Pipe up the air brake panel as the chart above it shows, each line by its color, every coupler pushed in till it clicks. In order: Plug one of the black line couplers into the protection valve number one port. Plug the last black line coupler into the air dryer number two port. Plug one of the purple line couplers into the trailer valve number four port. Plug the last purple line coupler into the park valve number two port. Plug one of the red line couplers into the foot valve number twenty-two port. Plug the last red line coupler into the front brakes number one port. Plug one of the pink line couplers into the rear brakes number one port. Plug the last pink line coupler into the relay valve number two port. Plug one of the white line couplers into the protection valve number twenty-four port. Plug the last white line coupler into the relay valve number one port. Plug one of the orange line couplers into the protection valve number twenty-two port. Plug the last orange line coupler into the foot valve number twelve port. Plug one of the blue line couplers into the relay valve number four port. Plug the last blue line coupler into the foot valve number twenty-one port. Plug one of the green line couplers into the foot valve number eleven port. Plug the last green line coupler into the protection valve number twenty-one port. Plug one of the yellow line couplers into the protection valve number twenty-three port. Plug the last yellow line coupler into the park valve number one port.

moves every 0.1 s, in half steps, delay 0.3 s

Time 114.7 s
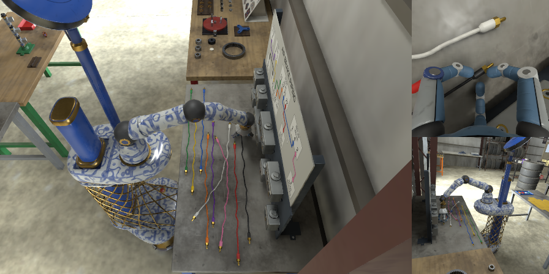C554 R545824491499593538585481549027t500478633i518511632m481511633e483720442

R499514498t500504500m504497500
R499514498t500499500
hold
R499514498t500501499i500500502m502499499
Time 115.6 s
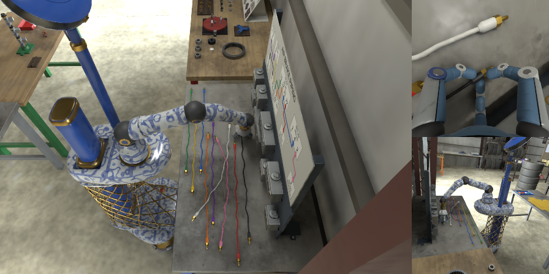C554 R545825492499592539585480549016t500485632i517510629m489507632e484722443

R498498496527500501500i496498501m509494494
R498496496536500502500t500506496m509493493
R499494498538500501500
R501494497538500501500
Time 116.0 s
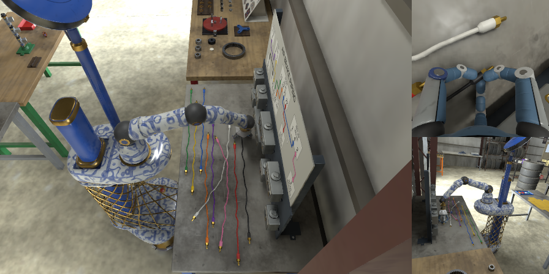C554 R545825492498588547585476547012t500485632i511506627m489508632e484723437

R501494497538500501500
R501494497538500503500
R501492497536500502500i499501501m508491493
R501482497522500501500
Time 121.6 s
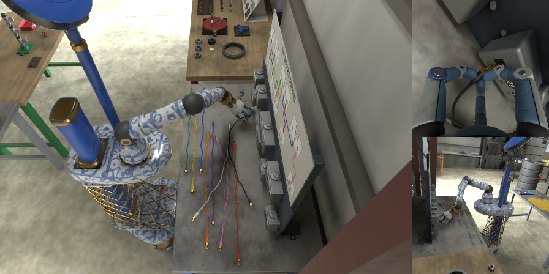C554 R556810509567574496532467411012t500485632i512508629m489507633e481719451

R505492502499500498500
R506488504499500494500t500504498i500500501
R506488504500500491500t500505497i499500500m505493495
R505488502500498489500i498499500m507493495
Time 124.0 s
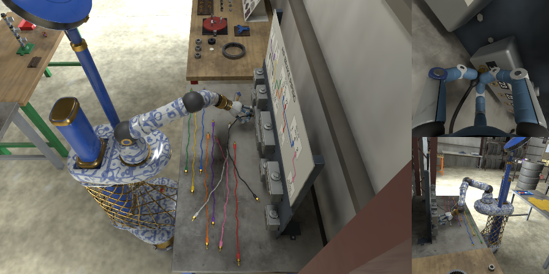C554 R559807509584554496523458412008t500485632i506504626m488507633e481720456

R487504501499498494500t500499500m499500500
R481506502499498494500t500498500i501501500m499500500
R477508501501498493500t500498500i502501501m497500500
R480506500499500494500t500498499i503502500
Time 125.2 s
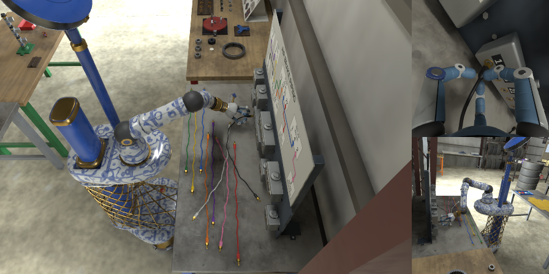C554 R554808509588548496521456413015t500484632i513508632m486507632e481721457

Rt500505500m505497500
Rt500504500i501500500
Rt500503498i495497497m505497497
Rt500511492i484491489m515491487
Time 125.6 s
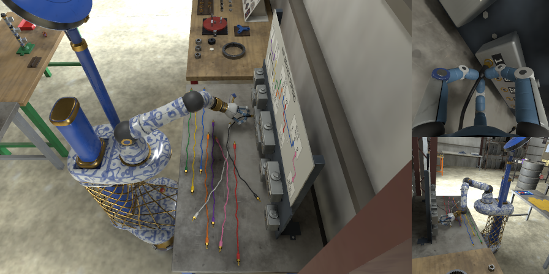C554 R554809509588548496521456413011t500489633i515509633m490506633e481721457

Rt500518485i477486480m523486476
Rt500521481i474485475m527484470
hold
Ri479488482
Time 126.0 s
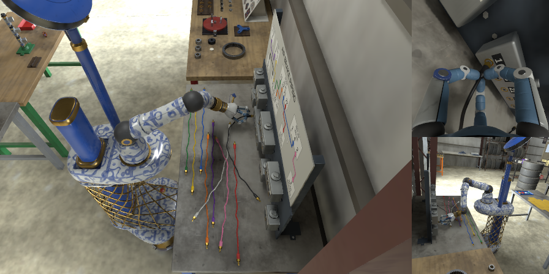C554 R554808509588548496521456413008t500490633i513507631m491505633e481720457

R504500500t500521482m526484471
hold
hold
hold
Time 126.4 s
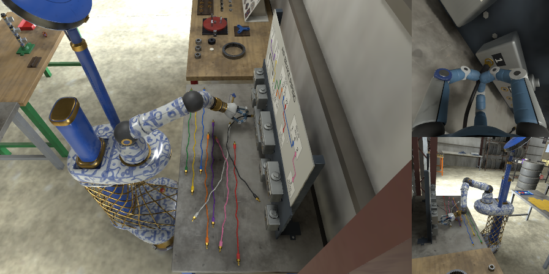C554 R553808509588548496521456413001t500491632i506504627m492506632e481721457

R506498499
R508496499
R511494500
R513494499
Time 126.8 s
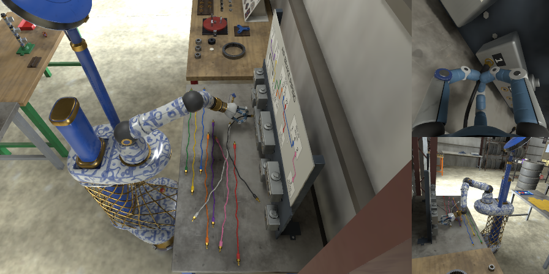C554 R553808509588548496521456413001t500491633i506504627m492506632e481720457

R517494499
R522496499
R526496500m527484471
R531496497
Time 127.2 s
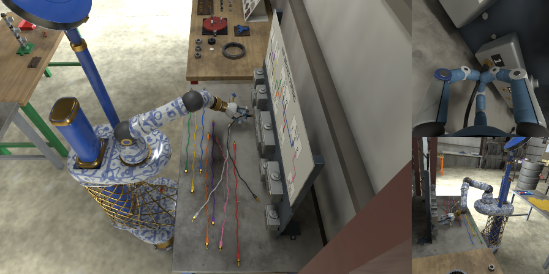C554 R554808510587549496521456413002t500491633i506504627m492506632e481720457

R536496497
R539496498501500497500
hold
R530496498
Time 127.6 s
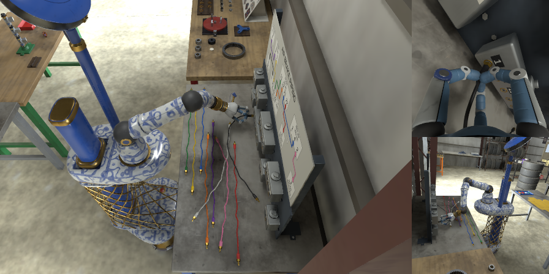C554 R555808510587549497521456413002t500491632i506504626m492506632e481721457

R519496498
R510496498
R510496498
hold
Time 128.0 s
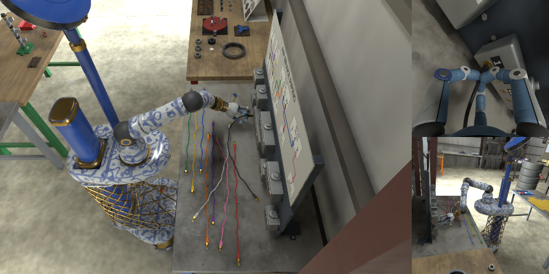C554 R555808509587549497521456412002t500491632i506504626m492506632e481721457

hold
Rt500518484i483490486m524485475
Rt500507492i494496496m512492488
Rt500493499i507504504m496501498
Rt500488500i512507506m490506500
Rt500488501i514510508m489507501
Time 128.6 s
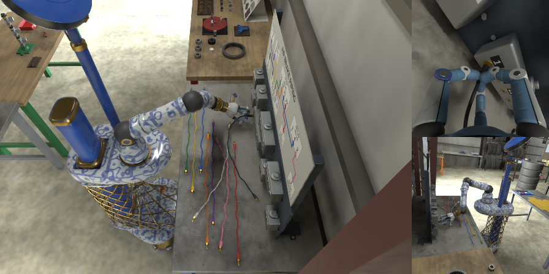C554 R555808509587548497521456412002t500491633i506503627m492505633e481720457

Rt500493501
Rt500498500i503502501m497502500
Rt500501500
R491494500m501500500
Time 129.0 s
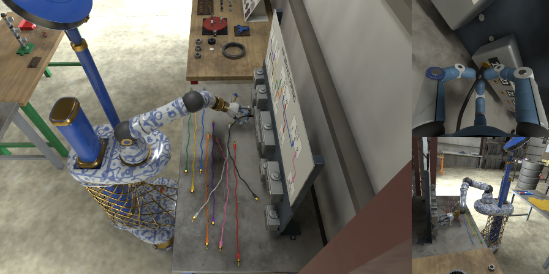C554 R556808509588548497521456412028t500478633i519511633m481511633e481720457

R476486500
R463476501e492476492
R455468502
R456464484493498499500
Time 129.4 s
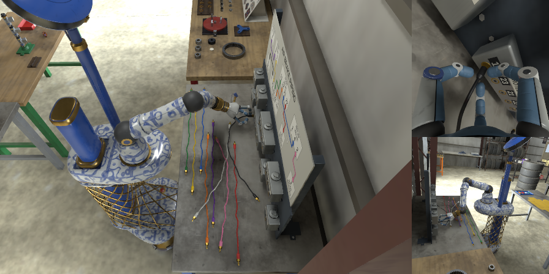C554 R555807509588548497521456412028t500479633i519511633m481511632e480719457

R459464461480492498500
R475476432469486498500
R494496411460480498500
R507510396454480498500
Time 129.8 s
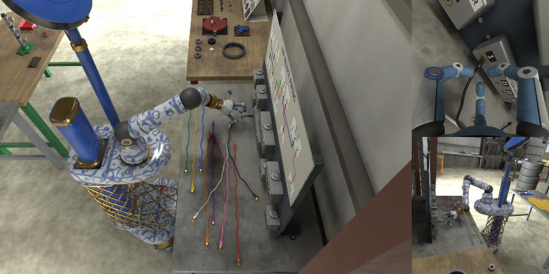C554 R546800507588547497522453415027t500479633i519511633m481511632e477710454

R511512395450482500500e494478466
R510512398450482506500
R509510396452486510500
R509512396454488514500
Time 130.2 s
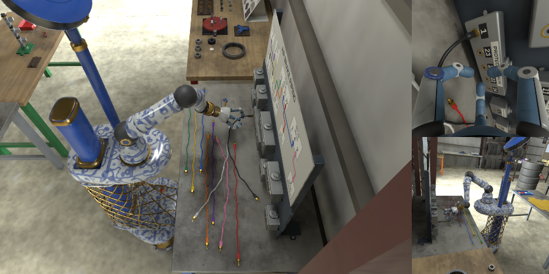C554 R544800485589545494533427441027t500479633i519511633m481511632e474703447

R510510398456490519500
R510510398458490523500
R510510398458490525500
R511510399459488526500e485482480
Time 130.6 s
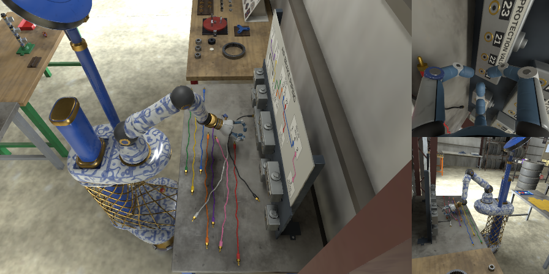C554 R546802463585551487546416473027t500479633i519511633m481511632e471698442

R511508399463488529500
R512508397466488532500
R512510397468488536500
R510510404475490537500
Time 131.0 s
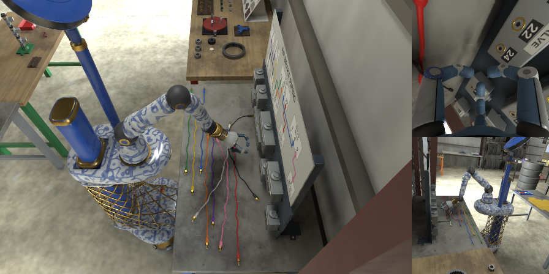C554 R548805443577560479561421499027t500479633i519511633m481511632e468694438

R507508416483492536500
R505508426487494534500e508512553
R508512438490494528500e517536595
R511504454495494519500e518556625
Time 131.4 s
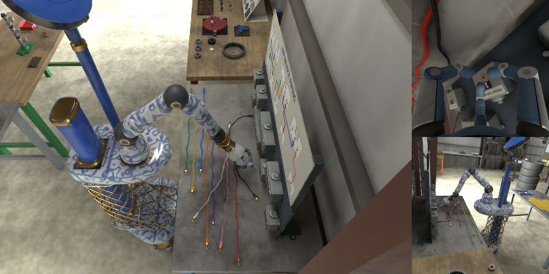C554 R549807421562573471579442520027t500479633i519511633m481511632e467693440

R508494464496494517500e513558605
R500498461495498519500e517552558
R503502457497498519500e520546526
R505506456498498520500e523542503
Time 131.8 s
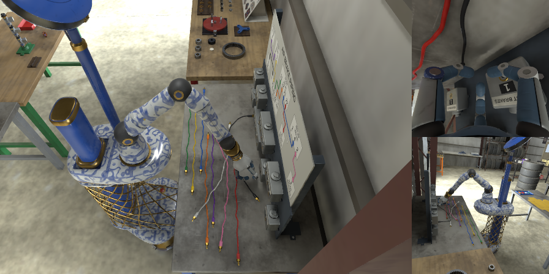C554 R551809410549582471587458527027t500479633i519511633m481511632e471702460

R505512447500494524500e532546479
R506522439502492525500
R505530456504496518500
R503530481
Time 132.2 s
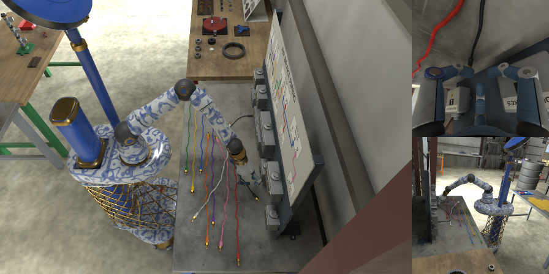C554 R551810399534589471592474530027t500479633i519511633m481511632e476712461

R498518496501498502500
hold
hold
hold
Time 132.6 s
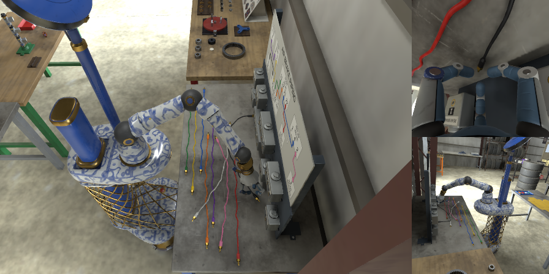C554 R551816393527592473593482532027t500479633i519511633m481511632e480718456

R509514496500502500500
R518530492500504500500
R520538491
R515534489
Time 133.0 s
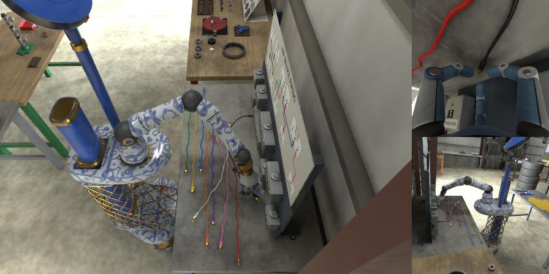C554 R551816393527593474593482532027t500479633i519511633m481511632e481719455

R502524488
R490516487
R478506484
R470502480
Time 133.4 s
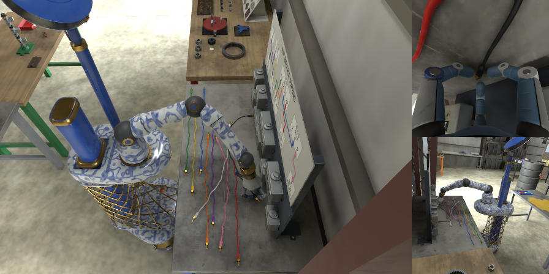C554 R555824390526593473593482531027t500479633i519511633m481511632e484726452

R468500481
R468500481e495482493
R468500481
R470496482i500499500
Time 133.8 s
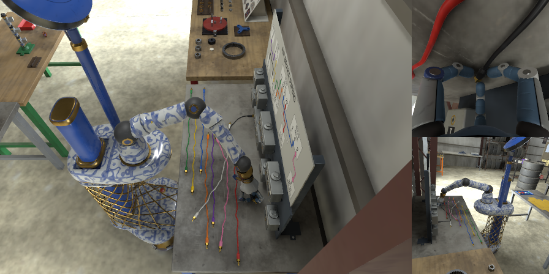C554 R549825387527592473593482531027t500479633i518511632m481511632e483722449

R481480486
R493462494
R500460500
R503466503
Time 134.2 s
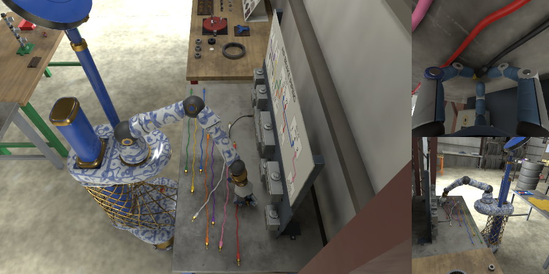C554 R544824383527592473593482531027t500479633i518511633m481511632e481717447

R503480503
hold
hold
hold
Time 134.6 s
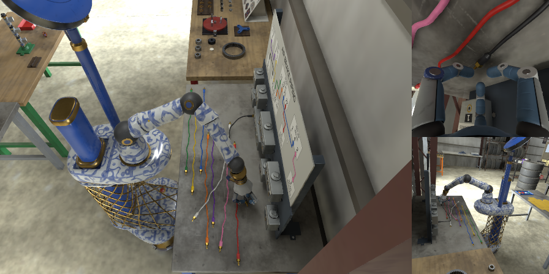C554 R544817384527593473593482531027t500479633i518510632m481511632e480713449

R496480500498504496500
R490460502498510490500
R480458504495520478500
R470468506492528471500e465450524
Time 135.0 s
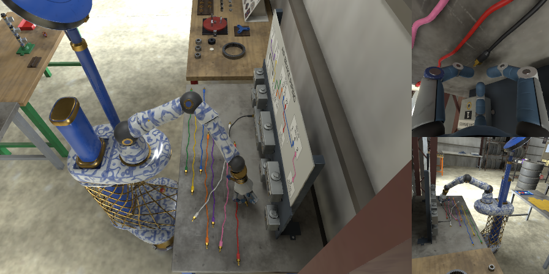C554 R543815383527592472594481530027t500479633i518510632m481511632e479712449

R470478506492528473500
R473488503494524476500
R475496502498520479500
R475492502498520479500e458436374
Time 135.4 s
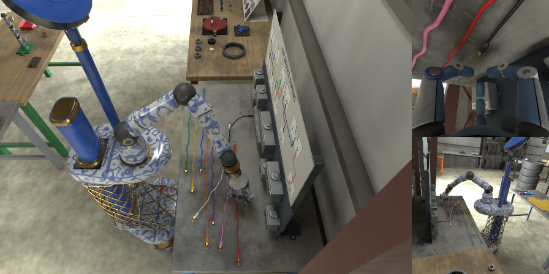C554 R538807385539584461592463513027t500479633i518510632m481511632e472702453

R474482505498526470500e460454398
R474478509503534462500e471474438
R474478511508540459500e480484469
R475480509511544460500e487490486
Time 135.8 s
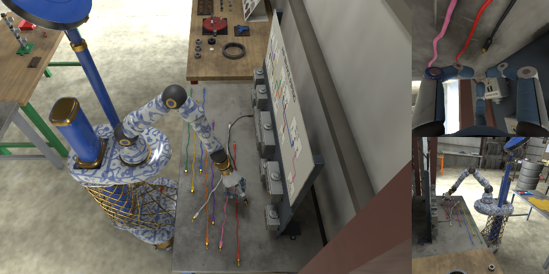C554 R533805384545576453586449500027t500479633i518510632m481511632e464690432

R479482507514546463500
R483482505518544466500
R485484506521544469500
R487484506523546468500
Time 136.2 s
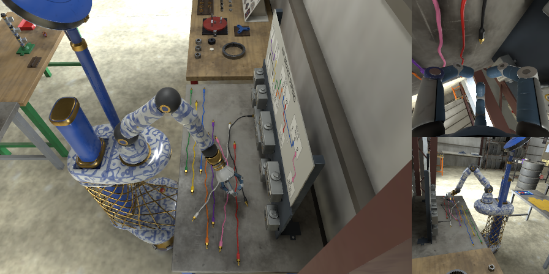C554 R528800386549566443563428471027t500479633i518510632m481511632e460687428

R490486507524548470500
R492490506523548473500
R495496504524546474500
R498500505526546475500
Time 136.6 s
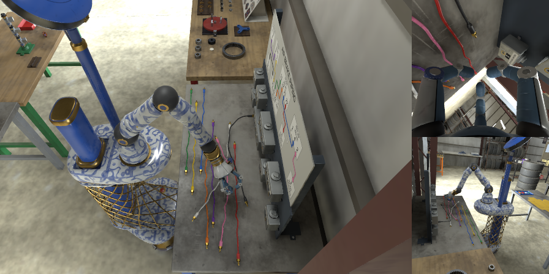C554 R525797387544564438529424442027t500479633i518510632m481511632e458685429

R500506504528548479500
R503512503529548481500
R508522503530548483500
R511528504531548486500
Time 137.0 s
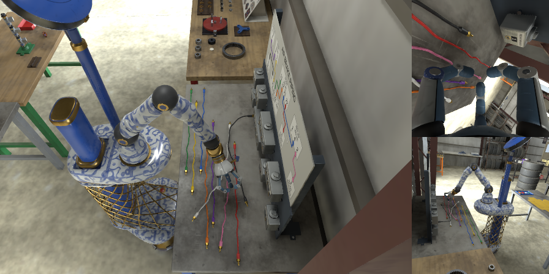C554 R524797389534569437492435425027t500479633i518510632m481511632e458685429

R514534503533548490500e519526459
R516540502535548491500e519532448
R518542501535548491500e520536452
R522542501534546492500e522540455
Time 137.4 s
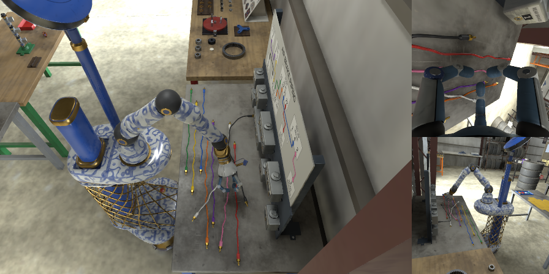C554 R526803390521580444457456421027t500479633i518510632m481511632e462689423

R535538500527540492500e526548460
R552532499520530496500
R552520499510516498500
R542510501
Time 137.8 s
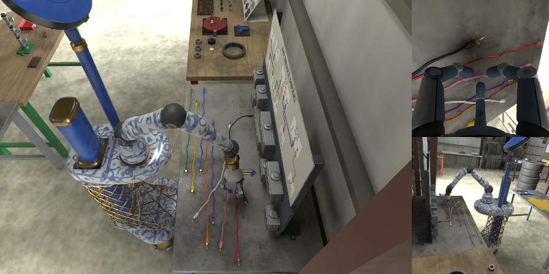C554 R531812390509591459429477433027t500479633i518510632m481511632e467699414

R524504500
hold
hold
hold
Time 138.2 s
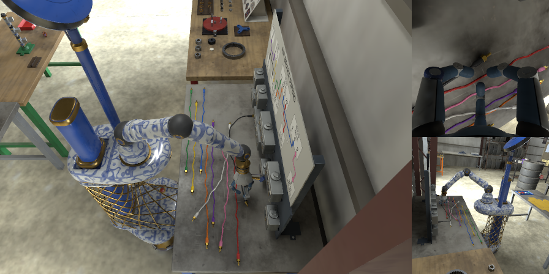C554 R540815390507592463424480437027t500479633i518510632m481511632e472707412

R504512494500496500500
R507526486502492499500
R507536482502492499500
R508538483500494500500
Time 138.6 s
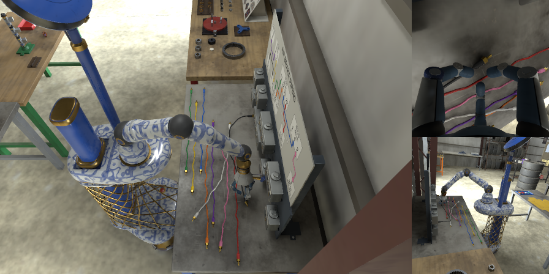C554 R540816389508592463425481437027t500479633i518510632m481511632e472707411

R506530489
R503522492499498498500t500503500i498499500m502498500
R500514496t500505500i496498500m504497500
R499510498
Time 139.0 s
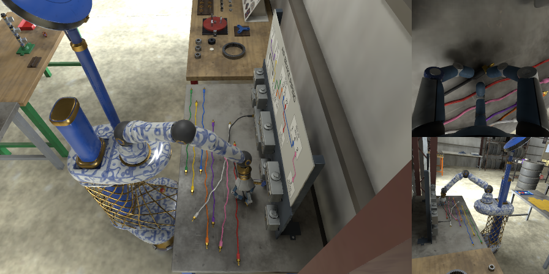C554 R542824386509593464428481433027t500479633i518510632m481511632e474713409

R500512500t500504500m504498500
R500514500t500503500m504498500
Ri497499501m500500499
Rt500500499i499500501m502499499
